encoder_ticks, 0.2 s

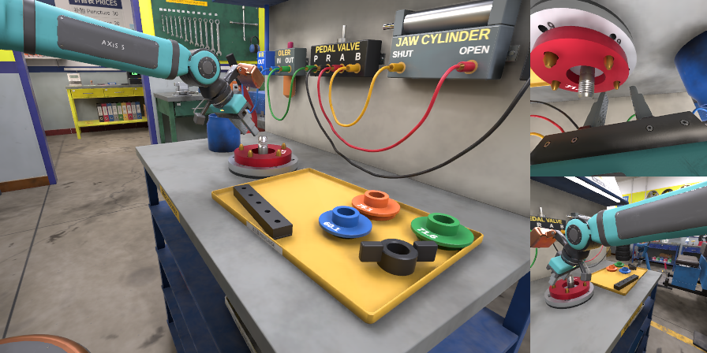R joints -19 -1 102 -1 38 -4, 755 232 99, 62 20 -76, -37 93 -6, 39. Camera 503 -564 262, 33 88 -34, 93 -36 0
1836,2041,3212,2041,2478,2002,39

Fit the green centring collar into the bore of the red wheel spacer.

1836,2043,3212,2038,2480,2001,0
